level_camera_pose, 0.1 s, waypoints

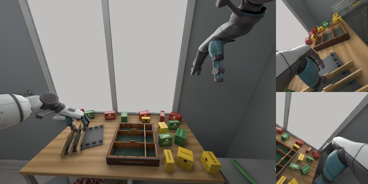R 270 57 374, 0 100 0, 4 0 100, 119, tips 21 -14 152, 30 130 154, 6 130 155. L -388 440 498, 5 100 3, -95 6 -30, 25, tips 21 -35 153, 30 -81 154, 6 -81 154. Base. Head 2 20. Camera 1443, 0 34 94, 100 0 0
R568514344500600500504500600119t500500500i500500500m500500500 L403610375505600503405506470025t500500500i500500500m500500500 B500500500 E500500

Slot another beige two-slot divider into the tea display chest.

R568514343500600500504500600119 L403611375505600503405506468020t500497500i500504500m500504500 B499500500
